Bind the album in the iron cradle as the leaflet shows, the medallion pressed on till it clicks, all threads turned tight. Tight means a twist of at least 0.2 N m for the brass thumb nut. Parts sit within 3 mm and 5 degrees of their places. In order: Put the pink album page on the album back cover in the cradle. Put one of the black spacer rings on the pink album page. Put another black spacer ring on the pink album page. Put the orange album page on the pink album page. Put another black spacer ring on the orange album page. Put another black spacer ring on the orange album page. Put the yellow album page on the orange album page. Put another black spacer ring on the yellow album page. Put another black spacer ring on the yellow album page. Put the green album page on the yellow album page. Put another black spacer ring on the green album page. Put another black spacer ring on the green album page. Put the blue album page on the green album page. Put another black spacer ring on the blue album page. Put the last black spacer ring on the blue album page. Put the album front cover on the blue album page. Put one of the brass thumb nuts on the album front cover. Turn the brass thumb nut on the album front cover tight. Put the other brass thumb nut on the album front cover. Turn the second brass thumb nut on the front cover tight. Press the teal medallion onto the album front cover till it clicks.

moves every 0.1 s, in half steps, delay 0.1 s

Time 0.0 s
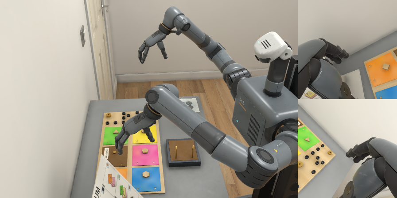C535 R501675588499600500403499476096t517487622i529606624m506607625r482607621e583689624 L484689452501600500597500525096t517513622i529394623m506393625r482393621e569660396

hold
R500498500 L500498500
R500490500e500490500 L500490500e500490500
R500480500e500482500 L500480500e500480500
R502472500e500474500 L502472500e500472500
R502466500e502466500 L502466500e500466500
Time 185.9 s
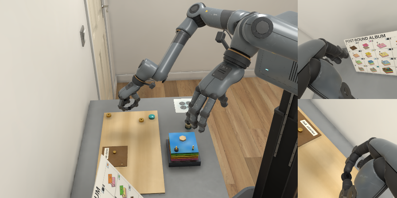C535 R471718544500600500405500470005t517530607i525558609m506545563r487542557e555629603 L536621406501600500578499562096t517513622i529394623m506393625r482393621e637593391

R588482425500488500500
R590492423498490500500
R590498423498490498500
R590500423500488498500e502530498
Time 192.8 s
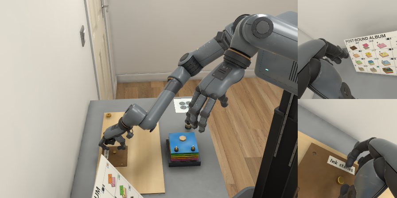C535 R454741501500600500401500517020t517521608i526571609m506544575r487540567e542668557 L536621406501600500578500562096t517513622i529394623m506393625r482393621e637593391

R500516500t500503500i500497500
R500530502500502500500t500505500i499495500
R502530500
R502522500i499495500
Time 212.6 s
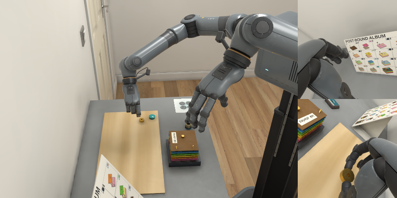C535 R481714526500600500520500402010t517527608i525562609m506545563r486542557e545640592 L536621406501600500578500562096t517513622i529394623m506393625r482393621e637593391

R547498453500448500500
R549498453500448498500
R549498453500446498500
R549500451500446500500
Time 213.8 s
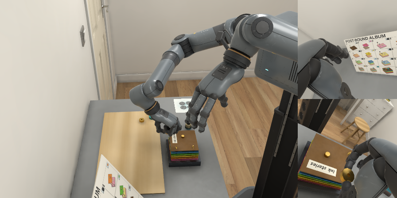C535 R517715489500600500598500481010t517527608i525562609m506545563r486542557e534654564 L536621406501600500578499562096t517513622i529394623m506393625r482393621e637593391

R521520479
R508514494
hold
hold
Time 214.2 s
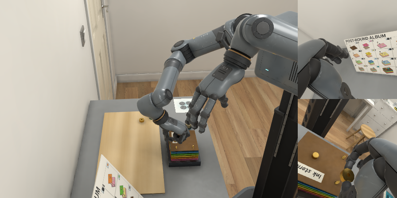C535 R521718485500600500599500487010t517527608i525562609m506545563r486542557e534656562 L536621406501600500578499562096t517513622i529394623m506393625r482393621e637593391

hold
R504514496
R506528492
R504530494
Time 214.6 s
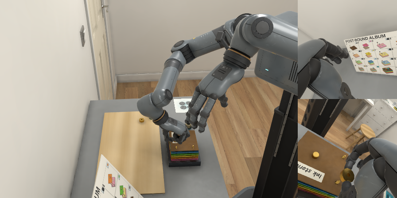C535 R522720484501600500599499487010t517527608i525562609m506545563r486542557e535657561 L536621406501600500578500562096t517513622i529394623m506393625r482393621e637593391

R500522498
R500516500
R502512500498500502500
R502510500
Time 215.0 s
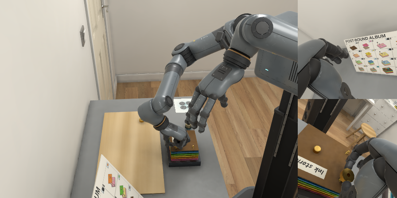C535 R522725484501600500599499487010t517527608i525562609m506545563r486542557e535659560 L536621406501600500578499562096t517513622i529394623m506393625r482393621e637593391

R500510500
R500510500
R500510500
hold
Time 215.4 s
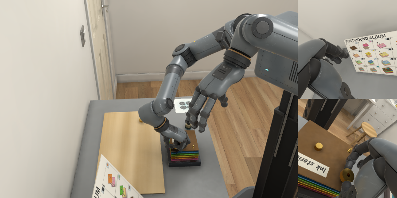C535 R522727484500600500599500487010t517527608i525562609m506545563r486542557e536660559 L536621406501600500578500562096t517513622i529394623m506393625r482393621e637593391

hold
R500502500500542500500t501505498i499492496
R498502500502584500500t502507497i499490495r500501500
R498502500500608498500
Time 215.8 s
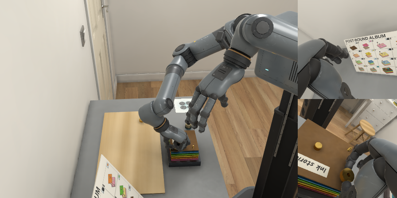C535 R522727484499600500597500475010t517527607i525562609m506545563r486542557e537660562 L536621406501600500578499562096t517513622i529394623m506393625r482393621e637593391

R496502502500616500500
R498500504500616500500
R498500502500612500500
R500500502498608500500
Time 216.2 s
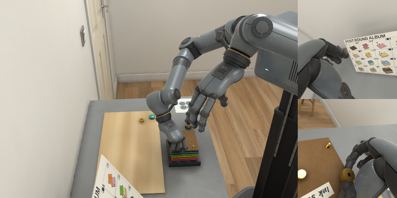C535 R521727484500600501538501408009t517528607i525562609m506545563r486543557e549659584 L536621406501600500578499562096t517513622i529394623m506393625r482393621e637593391

R502500502498604500500
R502498502498604500500e604578515
R502498500498606500500
R502498500498612502500
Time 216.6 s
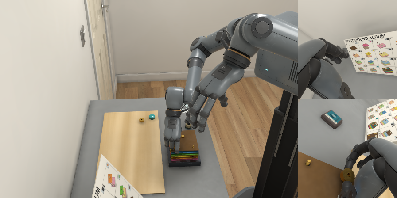C535 R520728485501600501472501404009t517528607i525562609m506545563r486543557e562668589 L535621406501600500578499562096t517513622i529394623m506393625r482393621e637593391

R502498502500616502500
R500498502502620502500
R500498500502622500500e577562386
R502498500502618500500e547542385
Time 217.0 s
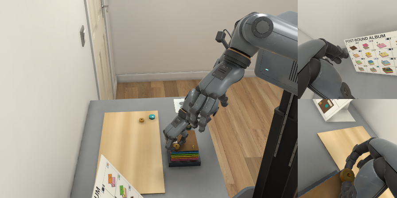C535 R521728486501600500405501469009t517528608i525562609m506545563r486543557e591690569 L536621406501600500578500562096t517513622i529394623m506393625r482393621e637593391

R504498498502610502500e505526398
R502498496502588502500e474510429
R500498496502548502500
hold
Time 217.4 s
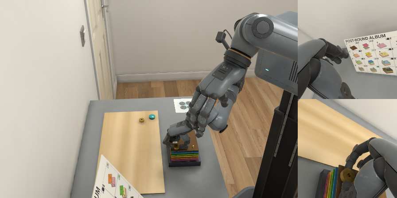C535 R522728486500600500408500539009t516528608i525562609m506545563r486543557e591694553 L536621406501600500578500562096t517513622i529394623m506393625r482393621e637593391

R500498500500502500500
hold
R498498498
Rt502505498i499493497
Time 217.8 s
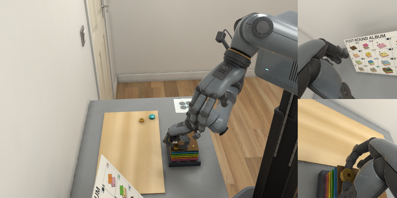C535 R522728486500600500409500541009t516528608i525562609m506545563r486543557e591694553 L536621406501600500578500562096t517513622i529394623m506393625r482393621e637593391

R498498498t501502499i500498499
R498498500500490500500t500499500i500501500
R496498500500458500500t500498500i500501500e484490553
R494498500500424500500t500497500i500501500
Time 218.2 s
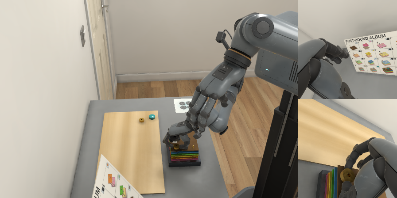C535 R522727486500600500406500534011t516527608i525564609m506545563r486543557e591694554 L536621406501600500578500562096t517513622i529394623m506393625r482393621e637593391

R494498500500402500500t500497500i500502500
R494498500498392500500t500496500i500504499e451448611
R496498498498388500500i500503500
R498498496498388500500t500498499i500502500
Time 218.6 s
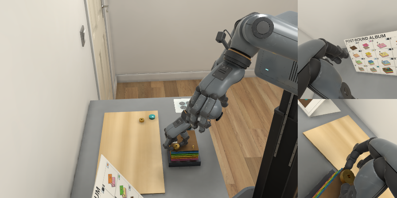C535 R521727486500600501412500453017t516522608i526567609m506545563r486543557e579683580 L536621406501600500578500562096t517513622i529394623m506393625r482393621e637593391

R500500494498386500500t500501499i500502500m500499504r500499503
R502500494498390498500t501502500m500499507r500499505
R502498496498400498500m500498508r500499505
R500498498496406498500m500500506r500499505
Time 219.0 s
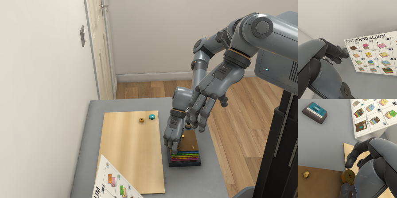C535 R521728485500600501474501404016t517523608i526569609m506543569r487542561e556661590 L536621406501600500578500562096t517513622i529394623m506393625r482393621e637593391

R498498500498410498500m500501505r500499505
R498498500500412500500r500499504
R502496496498408500500r500499503e454492447
R504496494498398498500m500500501
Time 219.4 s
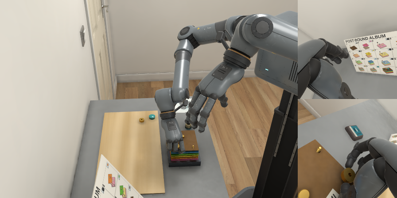C535 R520728484499600501540501408016t517523608i526569609m506544574r487541566e541650582 L536621406501600500578500562096t517513622i529394623m506393625r482393621e637593391

R506496496498394498500
R506498496500400498500
R504498498500418498500
R502496498500452498500
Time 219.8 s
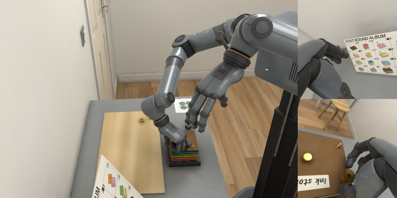C535 R522727484500600499590500457016t517523608i526569609m506544574r487540567e535654567 L535621406501600500578500562096t517513622i529394623m506393625r482393621e637593391

R502498500
hold
hold
hold
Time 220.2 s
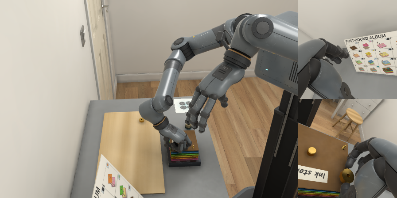C535 R522727484500600500593500463016t517523608i526569609m506544574r487540567e534654565 L536621406501600500578500562096t517513622i529394623m506393625r482393621e637593391

R500500498500496500500t500501500
R502500498500480500500t500505500i500495500
R502500500500466500500
R500500500500468502500t500500499
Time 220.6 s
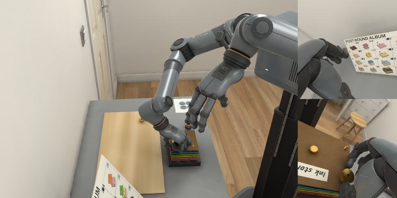C535 R522727484500600500597500476012t517526608i526565609m506544574r487540567e533654562 L536621406501600500578499562096t517513622i529394623m506393625r482393621e637593391

Rt500498499i500495500
R500498498500530500500i500495500
R498498500502576500500t500499500i500501500
R496500502502604500500t500503500i500498499r500500499e526484583
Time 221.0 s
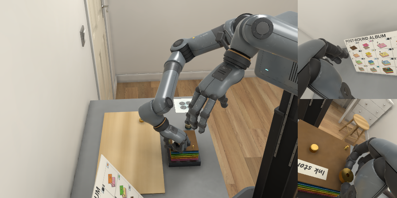C535 R522727483500600501591500458013t517524607i525562609m506544574r487540567e535654566 L536621406501600500578499562096t517513622i529394623m506393625r482393621e637593391

R494500504500614500500t501507498i500495497m500500497r500500497
R496500506500612500500t501510497i499492496
R498500504500606500500m500500497r500500497e546492575
R498498502498600500500t502508498i499491496m500500497r500500497e558518562
